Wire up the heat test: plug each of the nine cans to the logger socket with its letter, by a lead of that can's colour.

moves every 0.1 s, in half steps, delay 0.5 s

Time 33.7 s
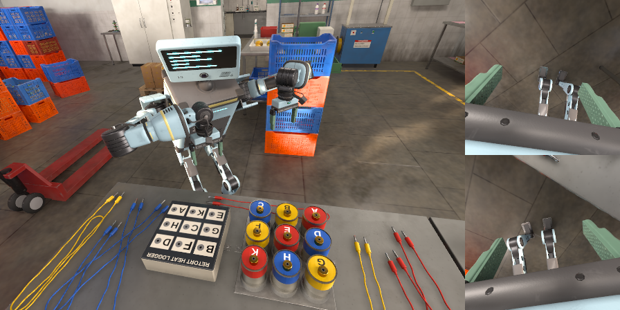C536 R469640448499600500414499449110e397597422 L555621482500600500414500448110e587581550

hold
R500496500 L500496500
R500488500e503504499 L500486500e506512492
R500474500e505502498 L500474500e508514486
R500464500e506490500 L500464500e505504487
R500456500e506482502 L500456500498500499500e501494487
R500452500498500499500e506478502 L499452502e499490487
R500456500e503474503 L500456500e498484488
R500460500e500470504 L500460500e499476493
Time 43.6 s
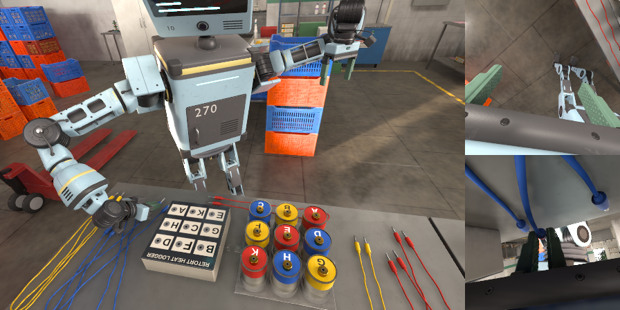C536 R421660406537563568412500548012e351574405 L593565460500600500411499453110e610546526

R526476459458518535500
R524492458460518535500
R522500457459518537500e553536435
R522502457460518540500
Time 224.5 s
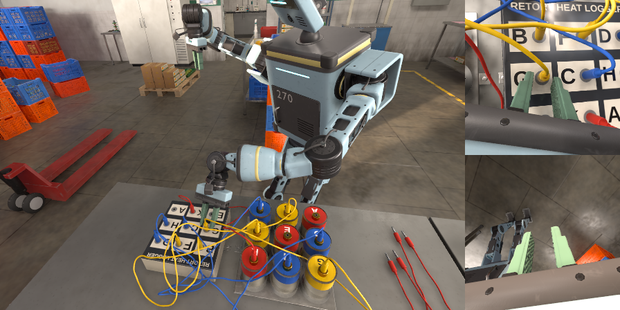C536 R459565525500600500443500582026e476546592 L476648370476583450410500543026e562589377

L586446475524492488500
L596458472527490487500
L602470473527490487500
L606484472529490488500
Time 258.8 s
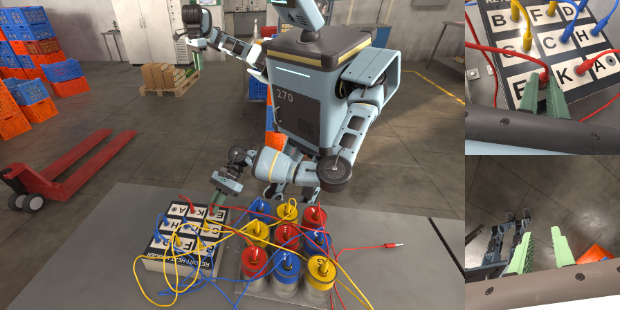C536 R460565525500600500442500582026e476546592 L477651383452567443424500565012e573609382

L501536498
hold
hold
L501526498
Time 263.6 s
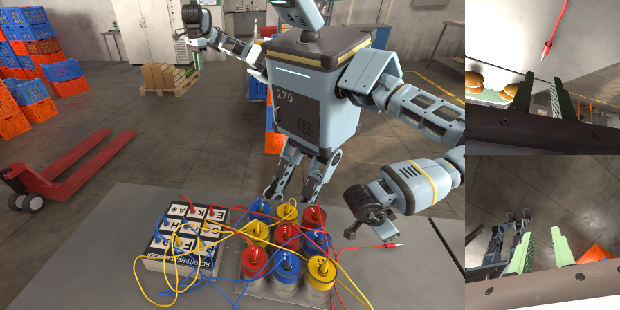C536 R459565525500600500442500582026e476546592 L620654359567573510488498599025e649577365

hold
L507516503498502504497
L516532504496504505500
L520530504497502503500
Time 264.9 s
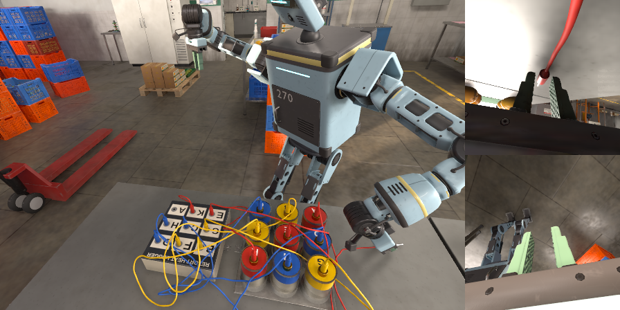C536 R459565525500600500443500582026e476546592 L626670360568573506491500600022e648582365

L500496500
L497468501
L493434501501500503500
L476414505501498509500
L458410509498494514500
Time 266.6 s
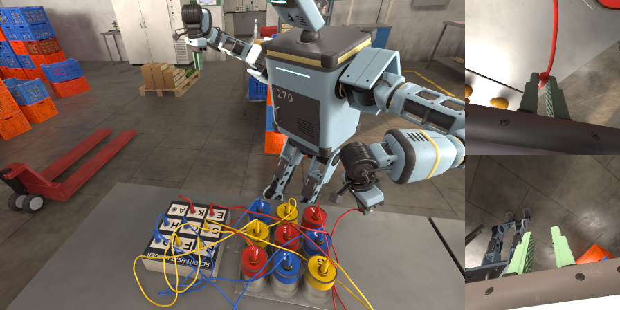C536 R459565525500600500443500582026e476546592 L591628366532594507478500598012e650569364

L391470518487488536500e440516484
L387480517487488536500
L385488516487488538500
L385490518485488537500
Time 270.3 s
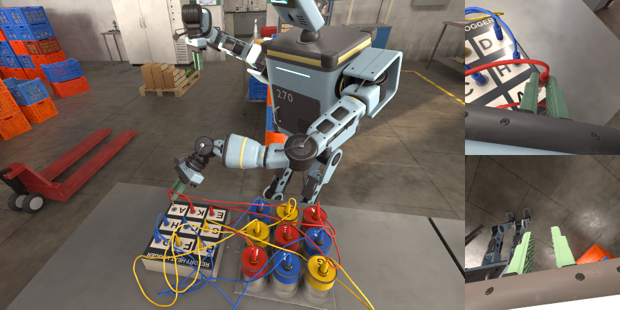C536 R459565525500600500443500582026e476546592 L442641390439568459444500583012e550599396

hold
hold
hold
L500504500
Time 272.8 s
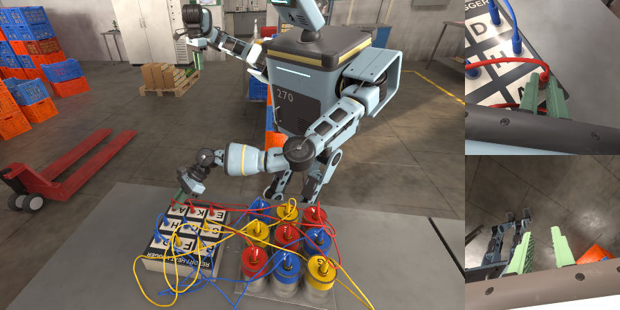C536 R460565525500600500442500582026e476546592 L442651389439567458444500583012e550603400

hold
L501524498
L501516498
L501512498
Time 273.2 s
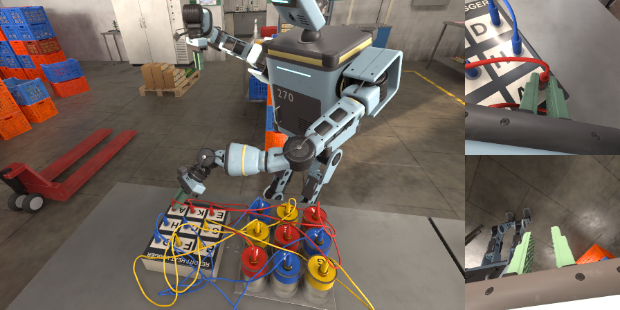C536 R460565525500600500442500582026e476546592 L442651389438566458444500583012e550603401

L500512500503500497514
hold
L498504499
L499498497501500498500
L506494502
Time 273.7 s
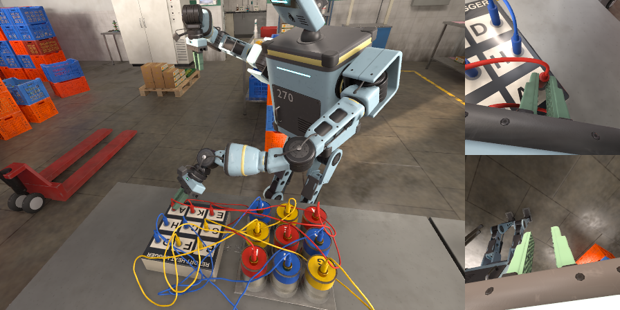C536 R460565525500600500443500582026e476546592 L442651389438566458444500583012e551604400

L523470514
L540440525
L546416525503500499500
L546408519503500497500e519474454
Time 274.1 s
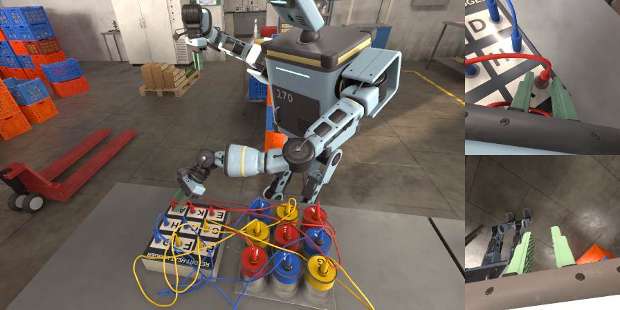C536 R459565525500600500443500582026e476546592 L442653389439567458444500583026e550603400

L555412514507500488500
L569422511512500481500
L583434508516500476500
L594444508518500473500
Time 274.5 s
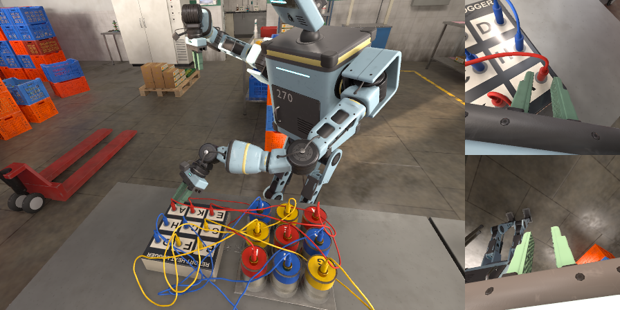C536 R459565525500600500442500582026e476546592 L447644393439568459444500583026e555603393

L600448509519500469500
L602448509519500469500e523474466
L601446511518500471500e522460462
L599446510518500471500e524440456
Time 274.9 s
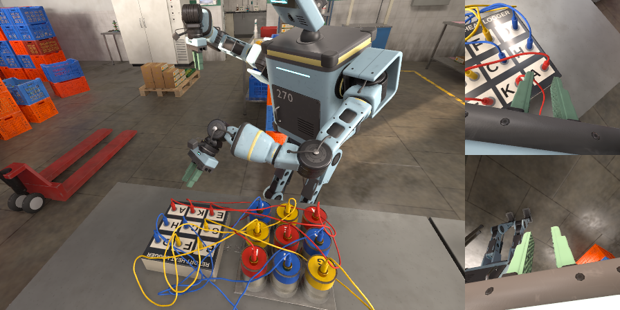C536 R459565525500600500442500582026e476546592 L460625396446576464444499583026e560597384

L594450508518500471500e528426453
L583456508517500475500e530426458
L552474506509500482500e521452476
L519490501
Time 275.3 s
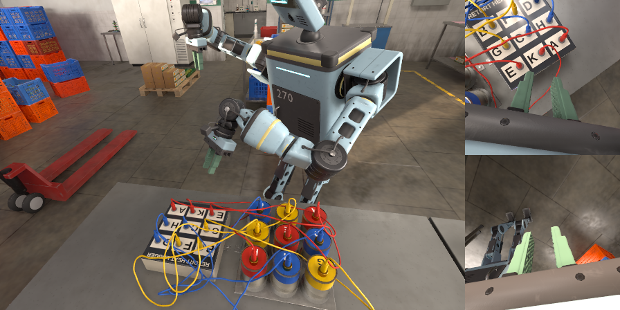C536 R459565525500600500442500582026e476546592 L481614398463589475444500583026e565591376

hold
L500502500
hold
hold
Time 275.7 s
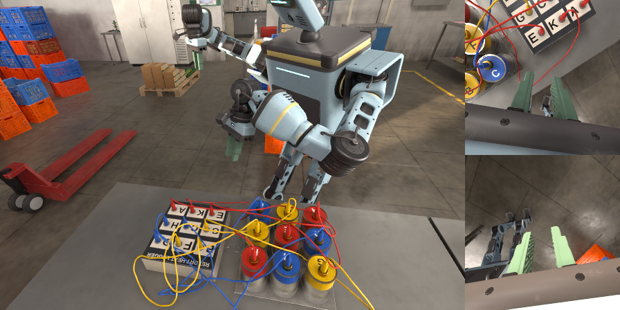C536 R460565525500600500442500582026e476546592 L500603400479597486444500583026e570578368

hold
hold
hold
hold
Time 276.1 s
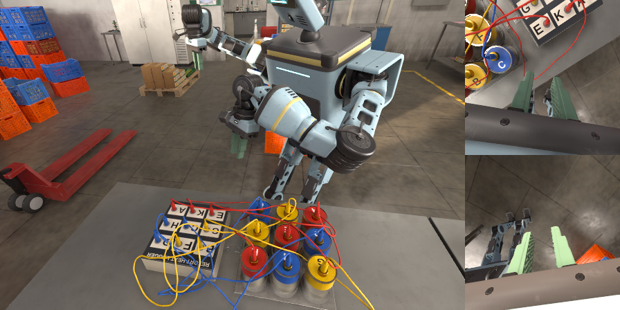C536 R459565525500600500443500582026e476546592 L501603401481597487444500583026e570577368

hold
hold
hold
hold
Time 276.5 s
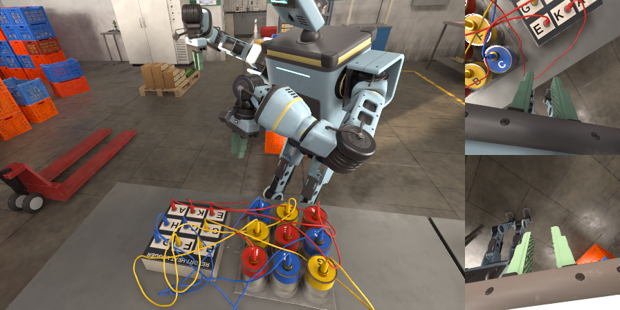C536 R459565525500600500442500582026e476546592 L501603401481597487444500583026e570577368

hold
hold
hold
hold
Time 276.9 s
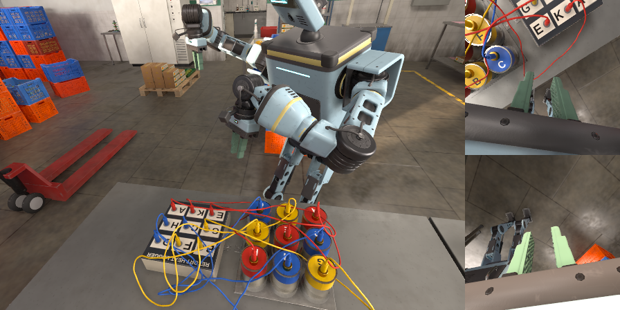C536 R459565525500600500442500582026e476546592 L501603401481597487444500583026e570577368

done
